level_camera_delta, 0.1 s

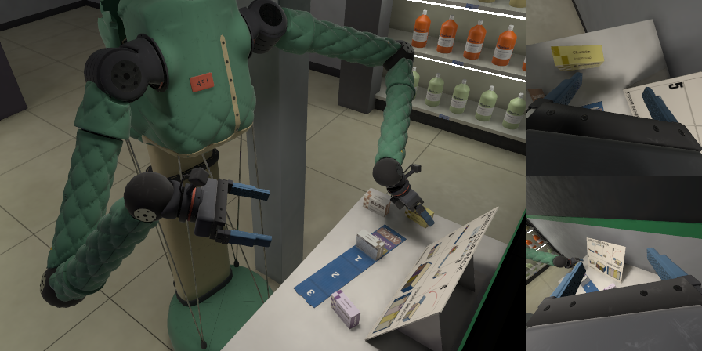R -20 556 589, 96 29 3, 2 2 -100, 110. L 473 986 1038, 60 80 -4, 26 -25 -93, 107. Base. Camera 1937, -2 62 79, 100 4 0

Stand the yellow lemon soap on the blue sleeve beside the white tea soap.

R500500500500500500500 L503504515509484502500 B500500500
